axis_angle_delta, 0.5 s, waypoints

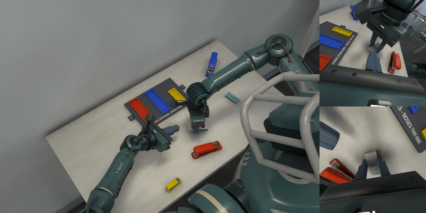R 416 -44 23, -2 -4 -100, 85 -53 1, 31. L 428 45 75, 3 -92 -39, -99 -8 11, 0. Base. Camera -68 467 1124, 47 -34 -81, -59 -81 -1

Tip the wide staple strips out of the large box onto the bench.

right position: 0.0 0.0 0.0; rotation: -0.50 0.07 0.86 0.1; gripper: 3.0
left position: 0.3 -4.9 -3.1; rotation: 0.26 -0.96 -0.13 5.8
base: 0.0 0.0 0.0
